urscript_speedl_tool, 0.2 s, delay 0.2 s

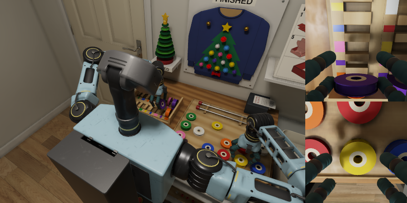R 372 736 447, 0 100 0, 88 0 -48, 56, tips 18 -36 131, 19 36 131, -19 36 131, -19 -36 131. L 7 704 784, 1 100 -1, 48 0 88, 48, tips 19 32 131, 19 -32 131, -19 -34 131, -19 34 131. Base. Camera 802, -3 66 75, 100 4 0

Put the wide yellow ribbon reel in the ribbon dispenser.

speedl(in_tool([0.010, 0.009, 0.067, 0.00, 0.00, 0.00]), a=5) # right
rq_move(127) # right
set_thumb([0.000, 0.000, 0.000]) # right
set_index([0.000, 0.000, 0.000]) # right
set_middle([0.000, 0.000, 0.000]) # right
set_ring([0.000, 0.000, 0.000]) # right
speedl(in_tool([0.001, 0.005, 0.053, 0.00, 0.00, 0.00]), a=5) # left
rq_move(145) # left
set_thumb([0.000, 0.000, 0.000]) # left
set_index([0.000, 0.000, 0.000]) # left
set_middle([0.000, 0.005, 0.000]) # left
set_ring([0.000, 0.000, -0.005]) # left
set_base([0.000, 0.000, 0.00])
